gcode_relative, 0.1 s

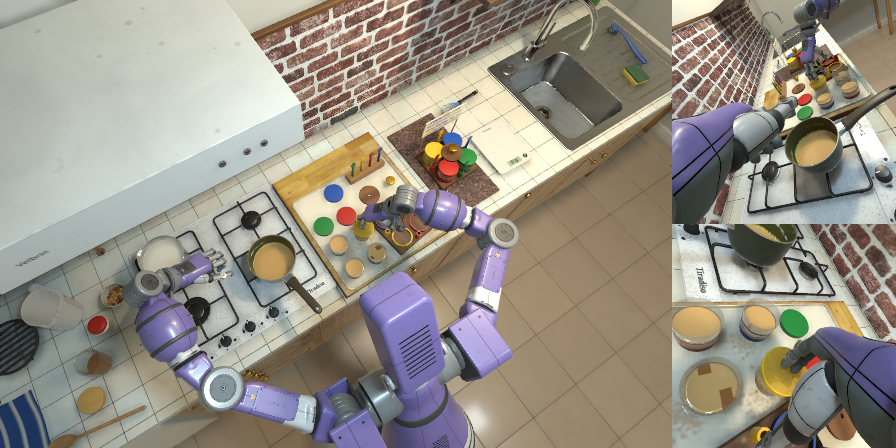R 508 -213 118, -16 -15 -98, 69 69 -21, 88, tips 15 -5 124, 24 98 125, 7 99 126, -10 40 66. L 558 332 301, 0 -10 -100, -31 95 -9, 0, tips 65 -95 80, 23 -80 105, 5 -84 111, -13 -79 106. Base. Camera 114 193 1411, 34 -20 -92, -51 -86 1

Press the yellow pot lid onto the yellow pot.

T1 G91 G1 X0.0 Y-0.1 Z-1.9 A0.0 B0.0 C0.0 S88.6
